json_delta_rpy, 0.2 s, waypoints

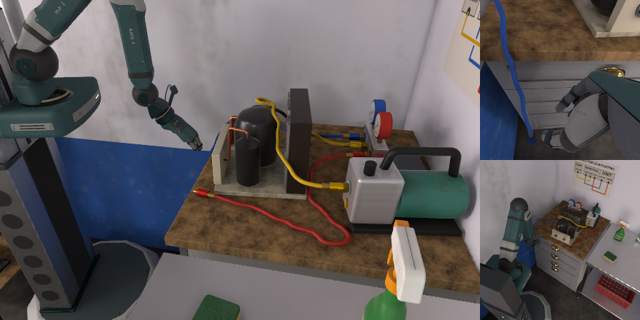R 453 71 183, 12 53 -84, 73 -62 -29, 21, tips 15 22 124, 15 72 125, 7 44 74. Base. Camera 612 -918 735, 0 85 -53, 100 -1 -2

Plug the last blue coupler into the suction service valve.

{"arm": {"position": {"x": -8.1, "y": 2.2, "z": -41.2}, "rotation": {"roll": 5.0, "pitch": -6.1, "yaw": -5.6}, "thumb": {"thumb_x": 0.1, "thumb_y": 0.0, "thumb_z": 0.0}, "middle": {"middle_x": 0.0, "middle_y": 0.0, "middle_z": 0.1}}}
